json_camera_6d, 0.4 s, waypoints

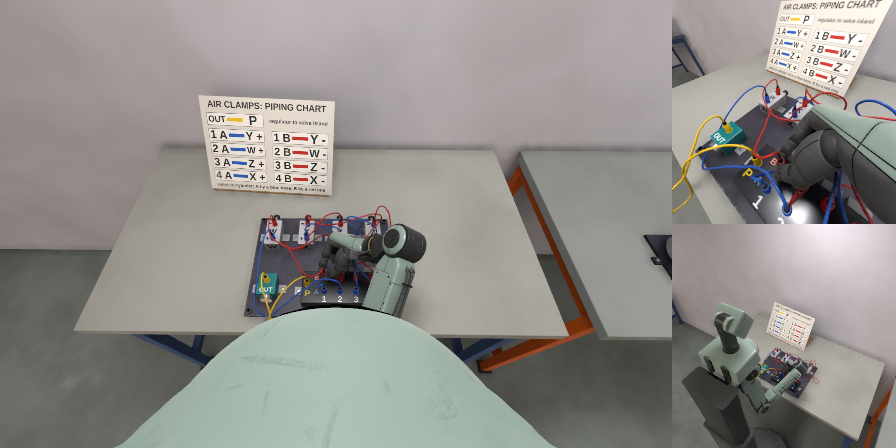R -30 125 798, -48 73 48, -36 -66 66, 1, tips 14 40 149, 22 66 151, 8 54 76, -13 52 67. Base. Head 0 56. Camera 811, 0 -56 -83
{"arm": {"position": [-0.030, 0.125, 0.798], "rotation": [-0.801, -0.140, -0.582, -0.360, -0.664, 0.655], "gripper": 0.001, "thumb": [0.014, 0.040, 0.149], "index": [0.022, 0.066, 0.151], "middle": [0.008, 0.054, 0.076], "ring": [-0.013, 0.052, 0.067]}, "base": [0.000, 0.000, 0.000], "head": [0.001, 0.977]}

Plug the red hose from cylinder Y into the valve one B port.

{"arm": {"position": [-0.030, 0.127, 0.801], "rotation": [-0.801, -0.140, -0.582, -0.360, -0.664, 0.655], "gripper": 0.000, "thumb": [0.021, 0.056, 0.145], "index": [0.024, 0.052, 0.147], "middle": [0.008, 0.054, 0.076], "ring": [-0.013, 0.052, 0.068]}, "base": [0.000, 0.000, 0.000], "head": [0.001, 0.977]}
